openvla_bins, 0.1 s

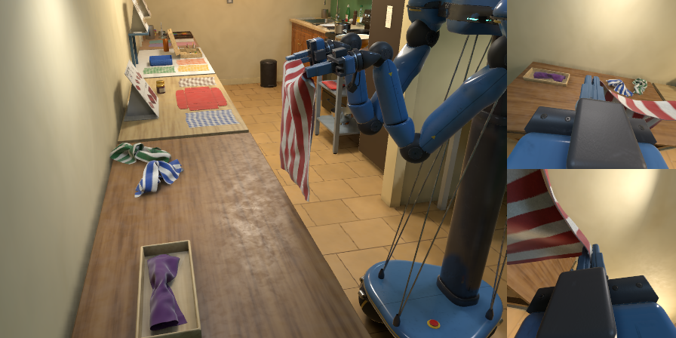R 127 -375 1461, -96 28 -8, -22 -87 -45, 6. L 168 -288 1254, -96 26 -10, -20 -41 89, 2. Base. Camera 1540, -2 -91 -42

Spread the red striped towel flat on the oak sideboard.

128 128 128 128 128 128 0 128 128 128 128 128 128 0 128 128 128
